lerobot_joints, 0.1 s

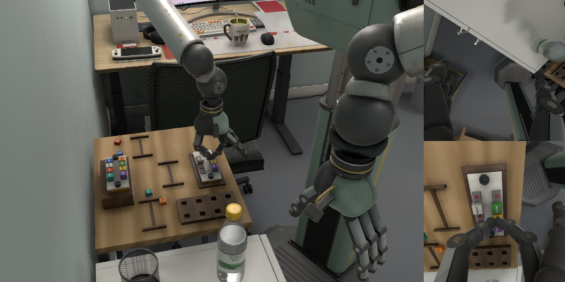R joints 75 41 -116 124 -66 -29 17, 323 -179 878, 0 0 -100, -89 46 0, 0, tips 0 -6 144, 23 90 139, 0 5 146, -23 93 137. L joints -51 133 38 114 -61 15 -121, 485 309 1094, 0 0 -100, 0 -100 0, 126, tips 0 76 145, 23 -74 147, 0 -74 147, -23 -74 147. Torso joints 871. Camera 935 525 1629, -53 -60 -60, -76 65 1
{"right_j1.pos": 74.6, "right_j2.pos": 40.7, "right_j3.pos": -115.7, "right_j4.pos": 123.9, "right_j5.pos": -65.6, "right_j6.pos": -29.4, "right_j7.pos": 16.9, "right_grip.pos": 0, "right_thumb_x.pos": 0.0, "right_thumb_y.pos": -6.2, "right_thumb_z.pos": 144.1, "right_index_x.pos": 23.0, "right_index_y.pos": 89.9, "right_index_z.pos": 138.8, "right_middle_x.pos": 0.0, "right_middle_y.pos": 5.4, "right_middle_z.pos": 146.3, "right_ring_x.pos": -23.0, "right_ring_y.pos": 93.3, "right_ring_z.pos": 136.9, "left_j1.pos": -50.6, "left_j2.pos": 133.3, "left_j3.pos": 38.4, "left_j4.pos": 114.2, "left_j5.pos": -60.9, "left_j6.pos": 15.4, "left_j7.pos": -120.5, "left_grip.pos": 100, "left_thumb_x.pos": 0.0, "left_thumb_y.pos": 75.7, "left_thumb_z.pos": 144.9, "left_index_x.pos": 23.0, "left_index_y.pos": -74.1, "left_index_z.pos": 146.5, "left_middle_x.pos": 0.0, "left_middle_y.pos": -74.1, "left_middle_z.pos": 146.5, "left_ring_x.pos": -23.0, "left_ring_y.pos": -74.1, "left_ring_z.pos": 146.5, "t1.pos": 871.3}

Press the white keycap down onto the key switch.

{"right_j1.pos": 76.7, "right_j2.pos": 44.1, "right_j3.pos": -116.7, "right_j4.pos": 123.3, "right_j5.pos": -63.9, "right_j6.pos": -27.3, "right_j7.pos": 12.6, "right_grip.pos": 0, "right_thumb_x.pos": 0.0, "right_thumb_y.pos": 10.3, "right_thumb_z.pos": 135.0, "right_index_x.pos": 23.0, "right_index_y.pos": 87.7, "right_index_z.pos": 140.3, "right_middle_x.pos": 0.0, "right_middle_y.pos": -22.2, "right_middle_z.pos": 129.8, "right_ring_x.pos": -23.0, "right_ring_y.pos": 91.0, "right_ring_z.pos": 138.0, "left_j1.pos": -50.5, "left_j2.pos": 133.3, "left_j3.pos": 38.5, "left_j4.pos": 114.2, "left_j5.pos": -61.0, "left_j6.pos": 15.5, "left_j7.pos": -120.5, "left_grip.pos": 100, "left_thumb_x.pos": 0.0, "left_thumb_y.pos": 75.7, "left_thumb_z.pos": 144.9, "left_index_x.pos": 23.0, "left_index_y.pos": -74.1, "left_index_z.pos": 146.5, "left_middle_x.pos": 0.0, "left_middle_y.pos": -74.1, "left_middle_z.pos": 146.5, "left_ring_x.pos": -23.0, "left_ring_y.pos": -74.1, "left_ring_z.pos": 146.5, "t1.pos": 870.2}
